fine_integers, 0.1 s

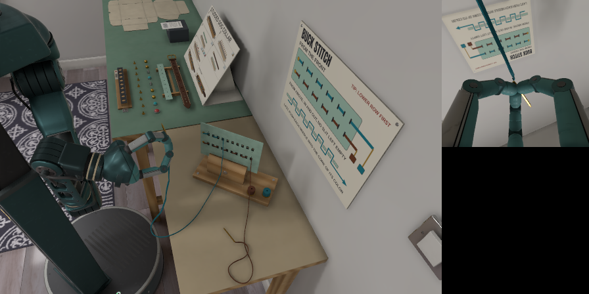R 137 -399 384, 91 -39 11, 22 71 67, 0, tips 0 -5 138, 10 6 137, -6 3 138. Base. Camera -194 -753 889, 56 37 -74, 59 -81 4
13668,-39928,38365,7925,12291,2742,0,0,-527,13761,968,559,13725,-597,345,13765,0,0,0

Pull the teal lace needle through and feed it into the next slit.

16035,-38392,32367,8484,13339,2824,572,0,1002,12541,-819,-433,12127,1289,-690,11955,3,0,1
